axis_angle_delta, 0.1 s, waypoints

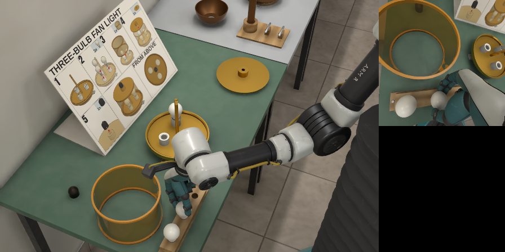R 482 -265 69, 1 47 -88, 9 -88 -47, 37, tips 15 20 124, 24 72 125, 6 72 125, -10 40 66, -21 39 60. Base. Camera 731 347 1115, -27 -61 -75, -91 41 -1

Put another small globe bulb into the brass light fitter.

position: 0.0 0.0 0.0; rotation: 0.03 0.17 -0.99 0.8; gripper: 2.2; thumb: 0.0 0.1 0.0; index: 0.0 -0.5 0.0; middle: 0.0 -0.1 0.0; ring: 0.0 0.0 0.0; little: 0.0 0.0 0.0
base: 0.0 0.0 0.0
